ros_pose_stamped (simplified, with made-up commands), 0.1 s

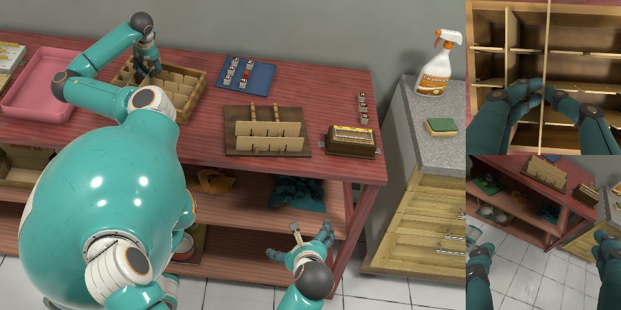R 440 -54 1027, -2 80 -60, 86 32 40, 126, tips 0 -75 146, 12 74 147, -12 74 147. L -67 656 908, 0 22 -98, 98 -17 -4, 0, tips 0 7 144, 12 -7 146, -12 -7 146. Base. Camera 282 -751 1998, -2 70 -72, 99 9 7
right_pose: {position: {x: 0.4395, y: -0.0541, z: 1.0268}, orientation: {x: -0.440, y: -0.779, z: -0.383, w: 0.229}}
right_gripper: {position: 0.1261}
right_thumb: {thumb_x: 0.0000, thumb_y: -0.0749, thumb_z: 0.1456}
right_index: {index_x: 0.0115, index_y: 0.0736, index_z: 0.1467}
right_middle: {middle_x: -0.0115, middle_y: 0.0736, middle_z: 0.1467}
left_pose: {position: {x: -0.0672, y: 0.6558, z: 0.9082}, orientation: {x: -0.763, y: -0.637, z: -0.070, w: 0.085}}
left_gripper: {position: 0.0000}
left_thumb: {thumb_x: 0.0000, thumb_y: 0.0071, thumb_z: 0.1443}
left_index: {index_x: 0.0115, index_y: -0.0067, index_z: 0.1463}
left_middle: {middle_x: -0.0115, middle_y: -0.0069, middle_z: 0.1457}
base: {forward: 0.0000, left: 0.0000, turn_left: 0.000}

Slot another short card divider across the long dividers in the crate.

right_pose: {position: {x: 0.4395, y: -0.0538, z: 1.0269}, orientation: {x: -0.440, y: -0.779, z: -0.383, w: 0.229}}
left_pose: {position: {x: -0.0672, y: 0.6560, z: 0.9082}, orientation: {x: -0.763, y: -0.637, z: -0.069, w: 0.083}}
left_thumb: {thumb_x: 0.0000, thumb_y: 0.0082, thumb_z: 0.1443}
left_index: {index_x: 0.0115, index_y: -0.0078, index_z: 0.1463}
left_middle: {middle_x: -0.0115, middle_y: -0.0079, middle_z: 0.1457}
base: {forward: 0.0001, left: -0.0001, turn_left: 0.000}
